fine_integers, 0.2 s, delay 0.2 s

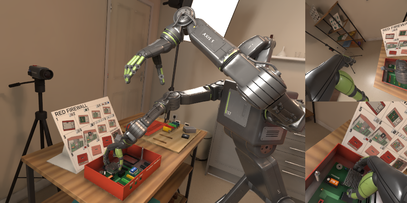R 653 -52 47, 5 13 -99, 69 -72 -6, 60, tips 15 9 125, 24 84 126, 7 84 125, -10 41 60, -22 40 55. L 578 122 478, 0 0 -100, -100 0 0, 96, tips 15 12 123, 21 -106 124, 4 -106 125, -13 -107 122, -28 -104 102. Base. Camera 709 723 568, -25 -93 -25, -97 23 11
65341,-5206,4682,-28209,-11176,-1449,6037,1508,866,12456,2372,8387,12564,680,8419,12516,-992,4097,5969,-2188,4041,5458,57813,12192,47835,22215,-22200,-23,9600,1506,1198,12309,2108,-10565,12424,399,-10619,12530,-1253,-10691,12154,-2813,-10437,10222,0,0,0

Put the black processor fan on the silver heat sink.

65300,-5149,8257,-28208,-11182,-1444,5766,1510,979,12459,2366,8311,12562,678,8331,12513,-1001,4002,6573,-2133,3958,5841,57823,12179,47824,22222,-22207,-34,9600,1506,1198,12309,2108,-10565,12424,399,-10618,12530,-1253,-10691,12154,-2813,-10437,10222,8,5,-3
